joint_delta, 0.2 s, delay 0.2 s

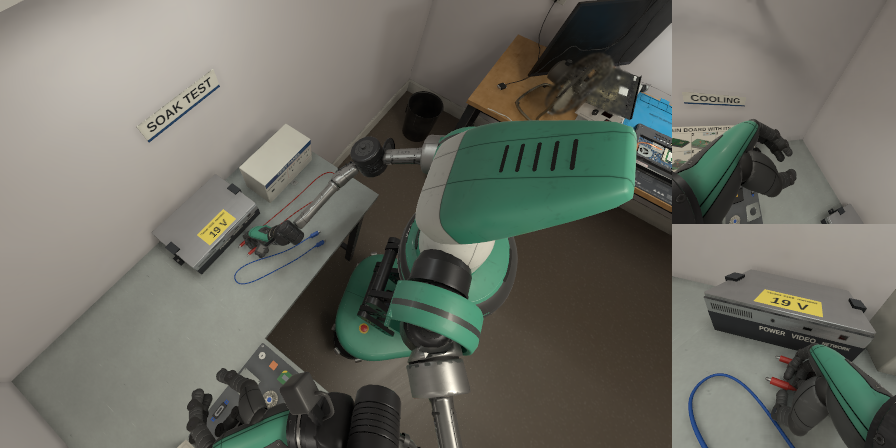R joints 68 5 -96 69 -159 56 -61, 565 120 -3, 16 42 -89, 94 -35 0, 8, tips 18 31 107, 18 63 108, 6 43 74, -10 40 66, -22 39 60. L joints 87 118 -24 125 92 -84 103, 317 443 585, 78 -26 -58, -32 -95 0, 18, tips 15 -30 125, 23 -64 125, 6 -64 125, -10 -40 66, -21 -39 60. Torso joints 285. Base. Camera 196 362 1059, 12 -39 -91, -92 -38 4

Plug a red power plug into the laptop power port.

R506493486489507492509501t500499500i500501500m500500500r500500500l500500500 L499500500500499500500501t500500500i500500500m500500500r500500500l500500500 B500500500
